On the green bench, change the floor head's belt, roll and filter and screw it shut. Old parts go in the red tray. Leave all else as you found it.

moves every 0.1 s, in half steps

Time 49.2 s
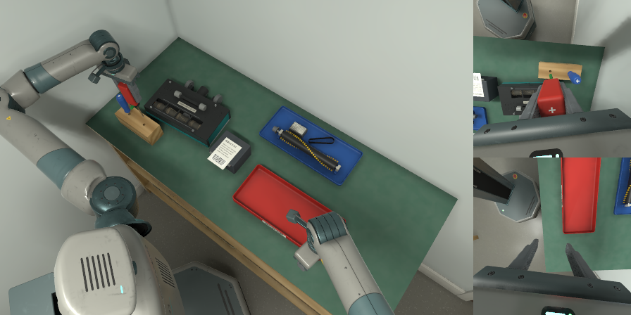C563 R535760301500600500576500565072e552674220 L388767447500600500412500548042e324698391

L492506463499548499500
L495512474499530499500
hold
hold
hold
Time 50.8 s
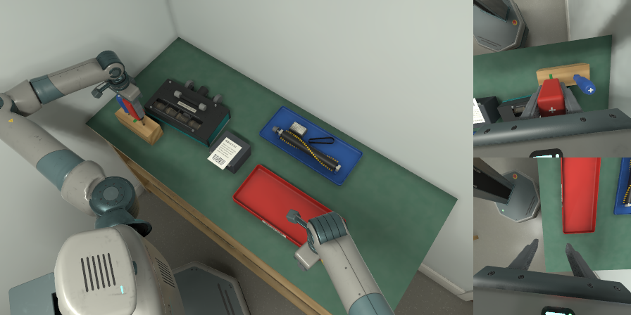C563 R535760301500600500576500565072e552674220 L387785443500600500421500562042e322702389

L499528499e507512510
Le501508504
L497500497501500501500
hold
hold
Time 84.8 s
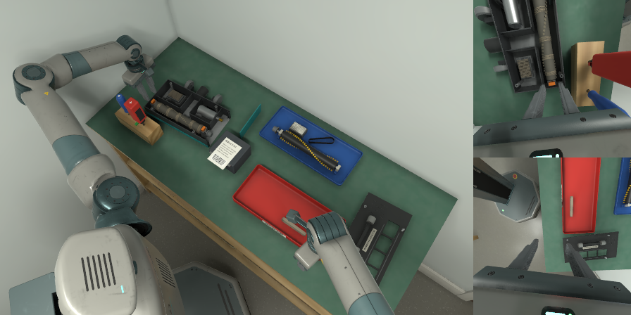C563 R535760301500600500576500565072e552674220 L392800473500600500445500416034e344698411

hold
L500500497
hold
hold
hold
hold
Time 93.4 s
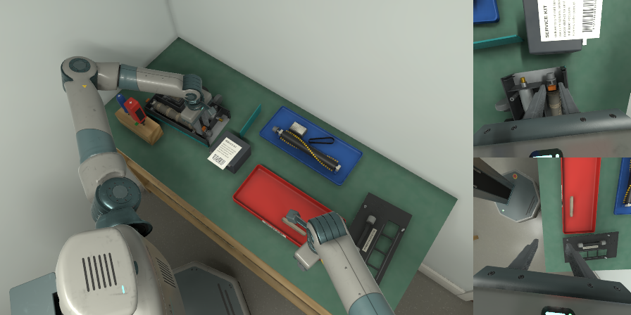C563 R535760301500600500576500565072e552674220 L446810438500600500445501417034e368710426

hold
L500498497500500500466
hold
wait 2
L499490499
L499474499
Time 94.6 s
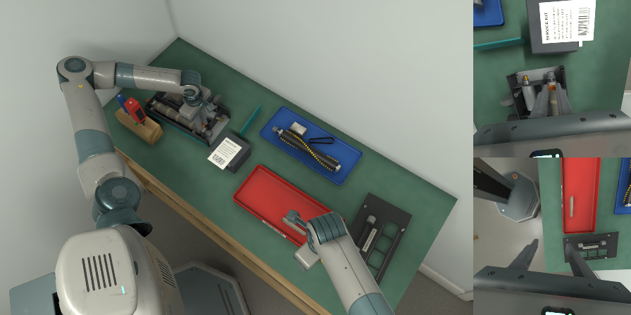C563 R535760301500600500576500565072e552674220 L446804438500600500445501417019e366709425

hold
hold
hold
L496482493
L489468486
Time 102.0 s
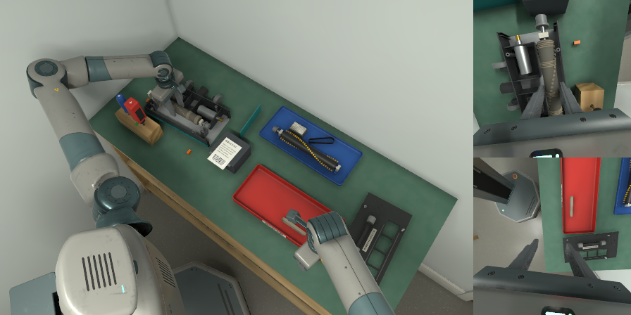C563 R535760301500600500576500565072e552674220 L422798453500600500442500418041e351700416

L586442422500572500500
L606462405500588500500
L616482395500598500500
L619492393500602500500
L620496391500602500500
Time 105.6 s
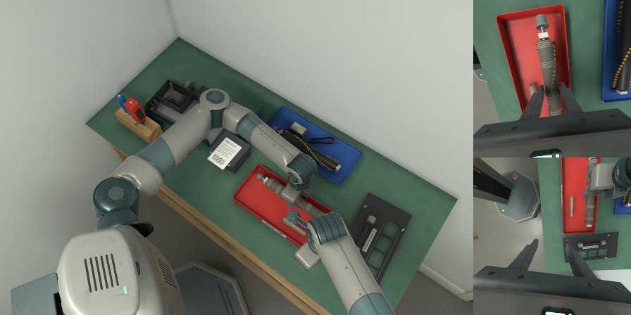C563 R535760301500600500576500565072e552674220 L530807360500600500560500580041e465741414

L499548499
L499556499
L499550499
L497540497
L497522497
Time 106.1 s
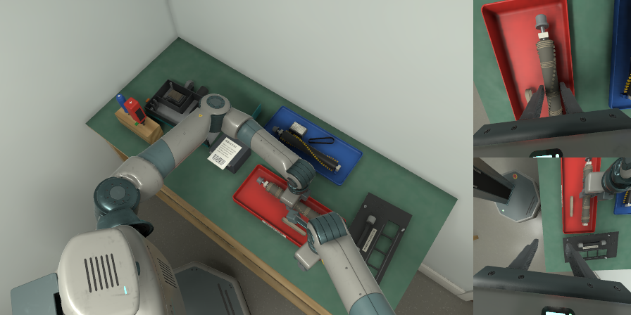C563 R535760301500600500576500565072e552674220 L530818360499600500561500579041e464746413

hold
L499502499
hold
hold
hold
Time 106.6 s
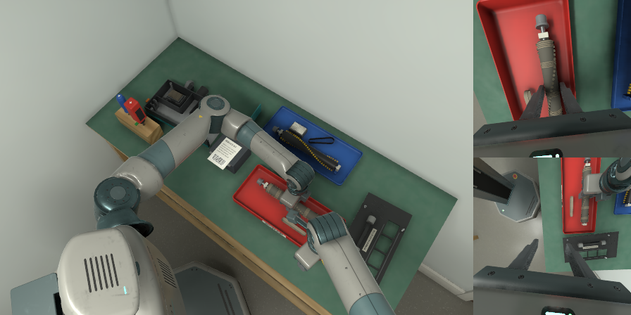C563 R535760301500600500576500565072e552674220 L530819360500600500561500579041e464747413

L499498499500500500510
L499498499500500500508
hold
hold
L499488499
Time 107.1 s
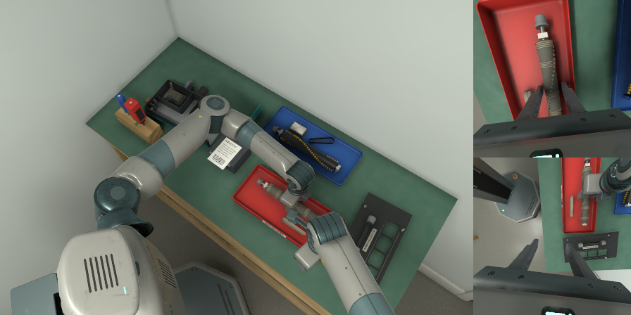C563 R535760301500600500576500565072e552674220 L530819360500600500561500579049e464747413

L499472499
L500446500
L500422506
L508410528
L519414565e493444521
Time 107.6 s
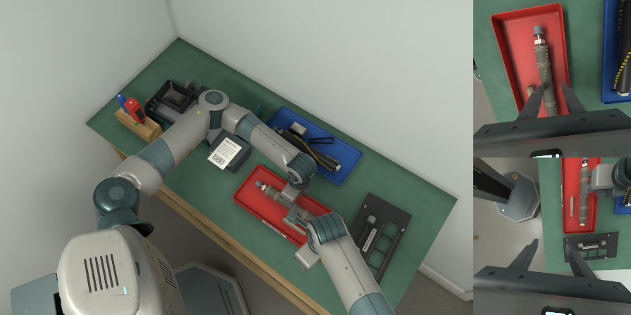C563 R535760301500600500576500565072e552674220 L531807362500600500561500579049e464742414

L531432606
L542458641
L548478660500502500500
L549492665
L548496658
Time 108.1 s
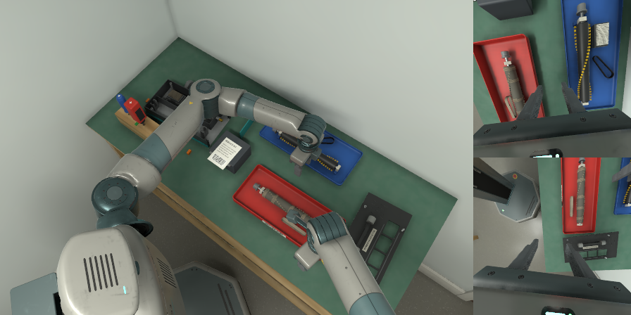C563 R535760301500600500576500565072e552674220 L540801391499600499561501579049e460734419

L542498641
L537500621
L530502599
L522508574503502500500
L515514547
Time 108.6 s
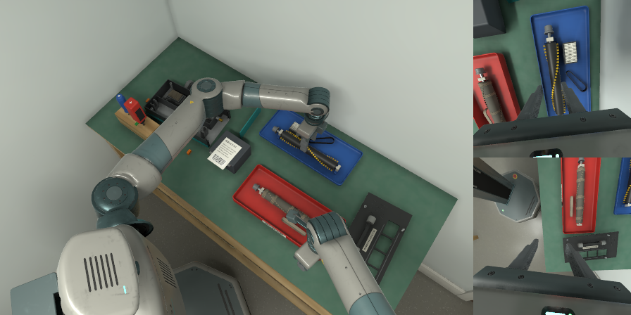C563 R535760301500600500576500565072e552674220 L546802413499600499562501578049e461732419

L507516524
hold
hold
hold
hold
L499516496500500497500e501504499
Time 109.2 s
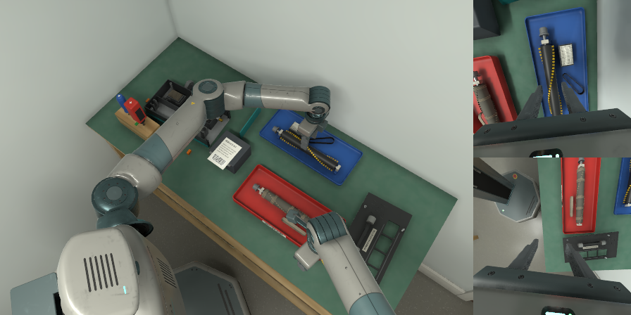C563 R535760301500600500576500565072e552674220 L547804415499600500562501578049e462733418

L499536496
L499558496500500497500
L497570497
L497566497
L497552497
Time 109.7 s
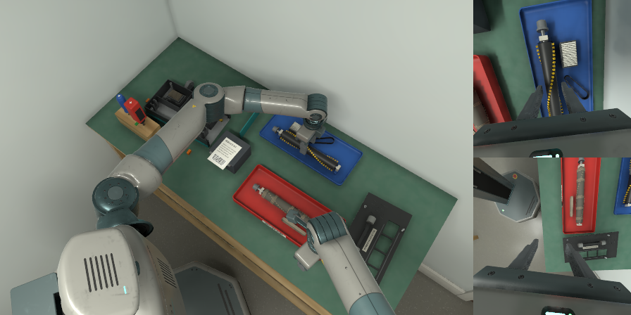C563 R535760301500600500576500565072e552674220 L547814415500600500562500578049e462737417

L499530496501500499500
hold
hold
hold
hold
L499498499500500500460
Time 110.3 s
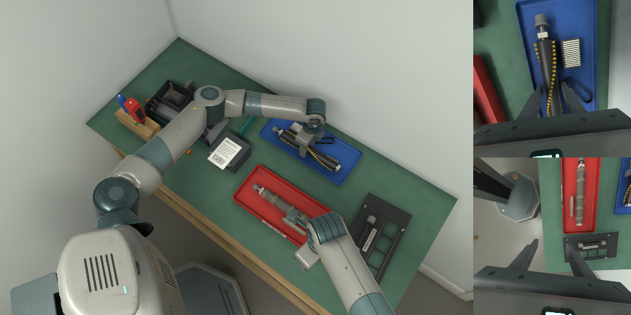C563 R535760301500600500576500565072e552674220 L547819415501600500562499578049e462739417

L499498499500500500460
L499498499500500500460
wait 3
L499496496500500500490
L499496496500500500490
L499488496500500500490
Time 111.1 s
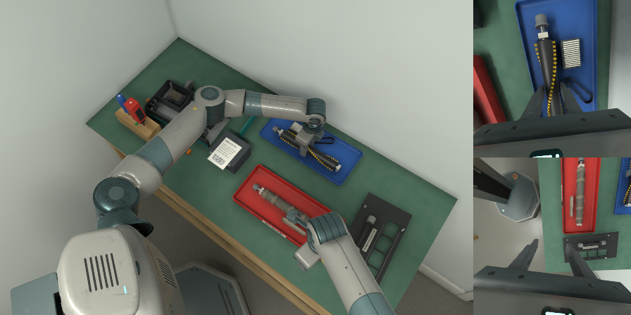C563 R535760301500600500576500565072e552674220 L547819415501600500562500578041e462739417

L500474497
L499454499
L499436499
L497432497
L497442497
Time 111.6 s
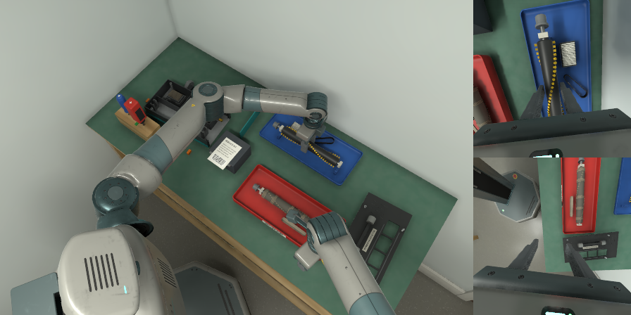C563 R535760301500600500576500565072e552674220 L547810415501600500562499578041e461736418

L497460497
hold
hold
hold
hold
L499474496
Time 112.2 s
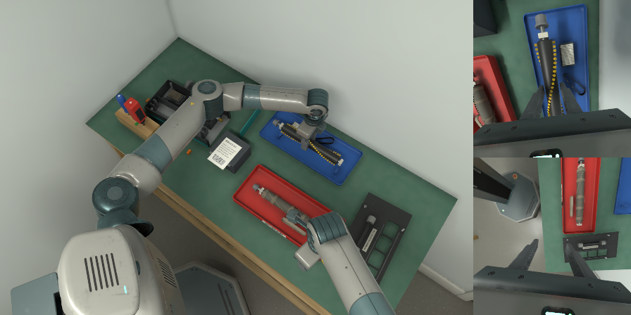C563 R535760301500600500576500565072e552674220 L547806415500600500562500578041e461734418

L496450499501496499500e501474504
L479420504500484497500
L453402512500466497500
L418408522499442496500
L388426531497422494500
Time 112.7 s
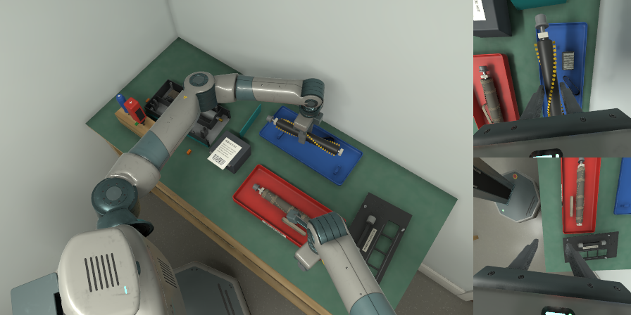C563 R535760301500600500576500565072e552674220 L541793417502600501549498587041e454728423

L368452539494406494500
L359472542494398494500e355488546
L357486542492396494500e352488538
L355494541492394494500e350484529
L355496541492394494500e344480521
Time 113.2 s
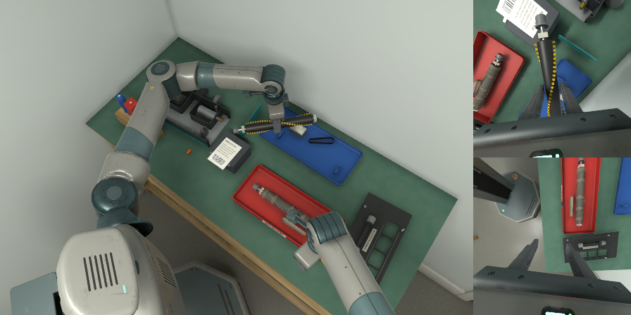C563 R535760301500600500576500565072e552674220 L514787425507600500483501599041e425725432

L354496542492394494500
L354496542489396494500
L355496544487396493500
L357496542487396493500
L355496541487396493500
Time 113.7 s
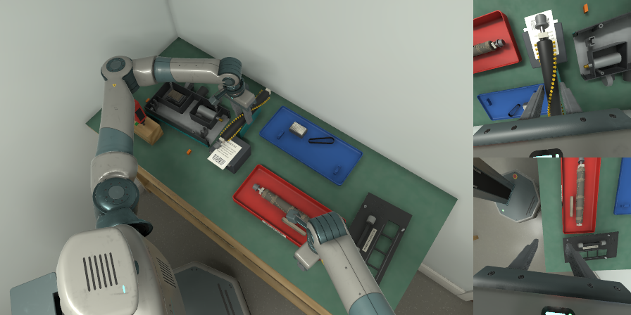C563 R535760301500600500576500565072e552674220 L485787434512599500422510562041e392718433

L355494541486396494500
L357494542485396493500
L357494542483396494500
L357496542482396493500e379446445
L357496542482396493500
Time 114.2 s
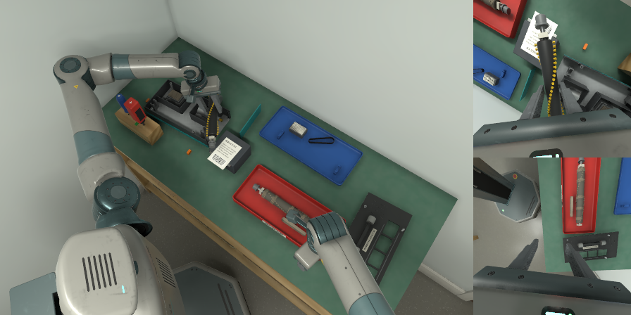C563 R535760301500600500576500565072e552674220 L457787443517599500402517492041e363706424

L355496544482396493500
L357498542480398494500
L361500541480402494500
L381514535482414496500
L402530529484432496500e455486463
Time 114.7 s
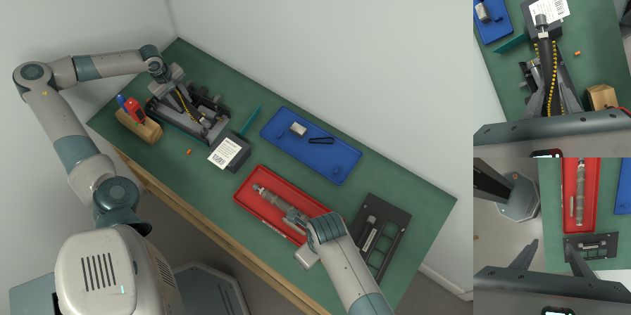C563 R535760301500600500576500565072e552674220 L429788452522598500431515429041e344697411

L436540518492456497500
L466540508496476499500
L486526503
hold
hold
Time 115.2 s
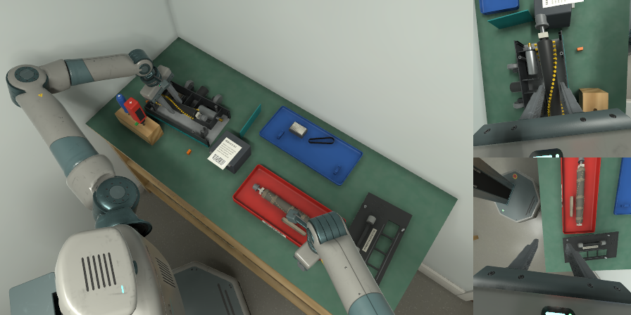C563 R535760301500600500576500565072e552674220 L421795455523597500447513416041e341697408

hold
hold
L497514497
L497532497
L499542499
L499540499
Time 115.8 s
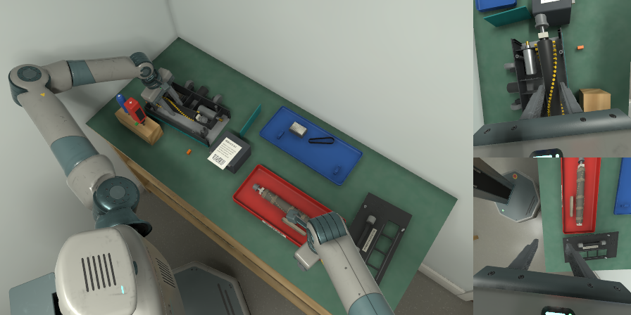C563 R535760301500600500576500565072e552674220 L421799455523597500447513416041e342697410

L500532497
L499524496
L494514491500500500500
L492506489
L492500489499500499500
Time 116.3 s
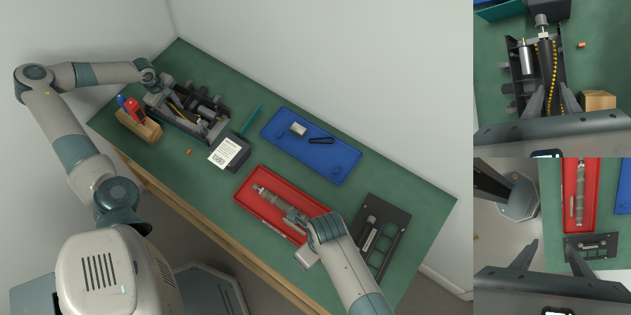C563 R535760301500600500576500565072e552674220 L421805454523597500447513416041e344698411

L493498493
L492498497
L492502500
L494510497503496506500
L496520496508496514500
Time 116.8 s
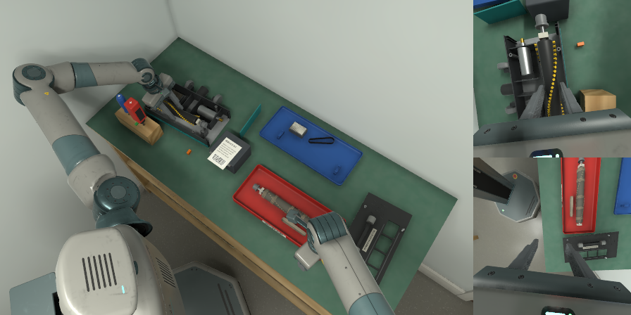C563 R535760301500600500576500565072e552674220 L420805454523597500446513417041e343698411

L497528494511496520500
L499530496510496519500
L500524500508494514500
L501516501506494509500
L501510501504494507500
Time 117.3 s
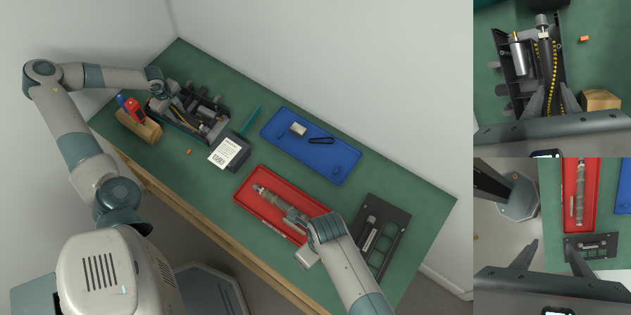C563 R535760301500600500576500565072e552674220 L421811454512599508445513417041e349698415

L500508500504496507500
L497506497503498506500
L494502494499502504500
L493502493487502510500
L494502494477502517500
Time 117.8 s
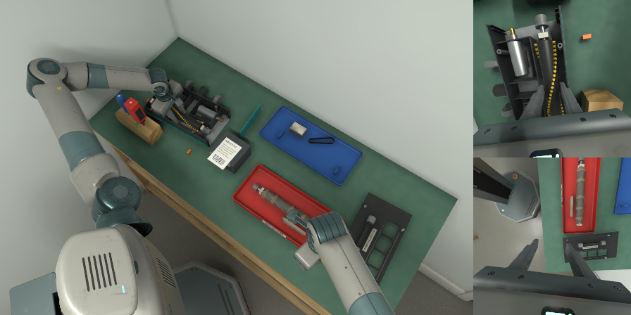C563 R535760301500600500576500565072e552674220 L421812455508599508446511417041e351699416

L497506494477502517500
L499510496486500511500
L499514496
L497516497
L497518497
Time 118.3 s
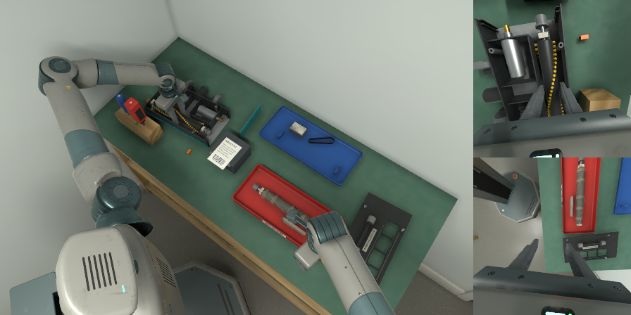C563 R535760301500600500576500565072e552674220 L421815454500600499445499416041e356703420

L497518497
L497514497
hold
hold
hold
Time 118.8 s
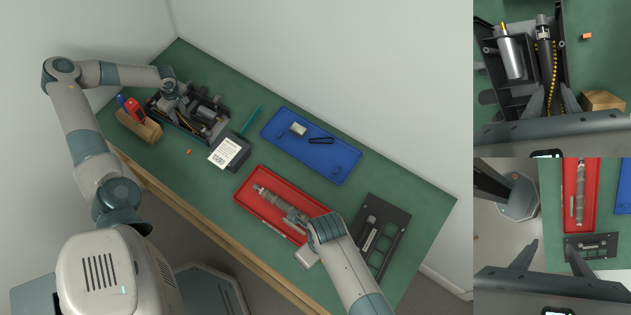C563 R535760301500600500576500565072e552674220 L421817454500600499445499416041e358704421

L497500497499500499510
L497500497499500499508
hold
L500496497
L500494497500500500500
